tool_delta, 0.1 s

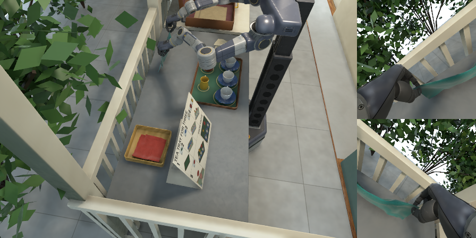R -64 1105 1550, -16 99 2, -97 -16 16, 0, tips 15 39 123, 16 54 124, 7 45 63, -10 43 56, -22 42 51. L -107 1105 1293, -16 99 3, 97 16 -16, 0, tips 15 -40 124, 16 -55 124, 7 -45 63, -10 -43 56, -22 -42 51. Base. Camera 1270, 0 82 57, 100 0 0

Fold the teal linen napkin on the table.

R502506493498499500500t501507498i501495498m500500500r500500500l500500500 L497493493502500500500t500493498i501507497m500500500r500500501l500500500 B500500500
